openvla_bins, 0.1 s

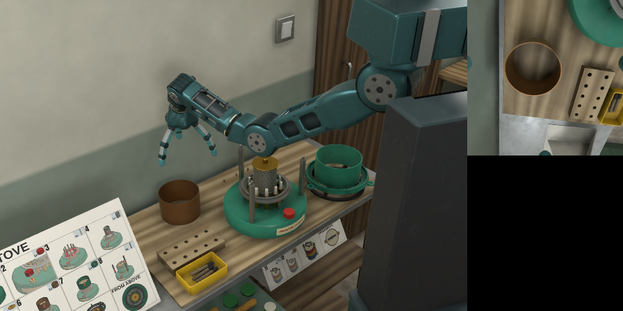R -146 -17 1436, 4 84 54, 29 51 -81, 148, tips 0 -90 150, 78 45 149, -78 45 149. Base. Camera 1008, -3 -84 -54

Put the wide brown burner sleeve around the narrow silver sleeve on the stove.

121 130 130 128 127 127 255 128 128 128 128 128 128 128 128 128 128 128 128
